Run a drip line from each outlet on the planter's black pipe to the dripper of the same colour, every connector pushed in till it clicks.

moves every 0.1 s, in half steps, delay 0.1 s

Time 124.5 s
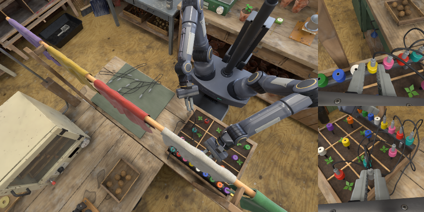C567 R534694318519564426403500475010e530621429 L542699258437561452444507582020e644629323

R581496412 L596410496472496476500
R581500410500502500500 L607438490468498452500
R579508411 L617458488468500433500
R577522411 L629470486472500421500
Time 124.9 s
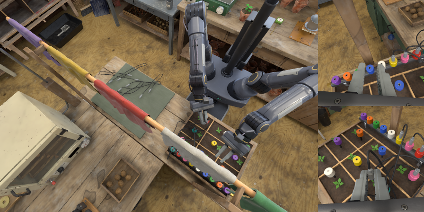C567 R551694299519564426403500476010e537621410 L563682257452562438448537577020e654624336

R569538420 L632474489480496424500
R555554438 L619472494488492441500
R535556460 L592472497491492463500
R515540482 L557478499496494482500
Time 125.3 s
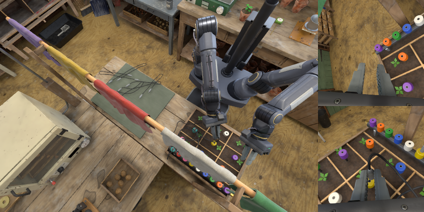C567 R563701284518565426403500476010e544624395 L586677255483567428469565569020e658622342

R504524494 L530484502497496492500
hold
R499502503
L499500503
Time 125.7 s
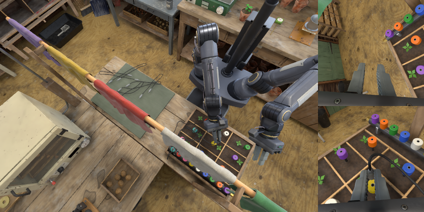C567 R566707281518564426403500476010e545627390 L594674254490567426472570566020e660622346

hold
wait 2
R497496503
hold
hold
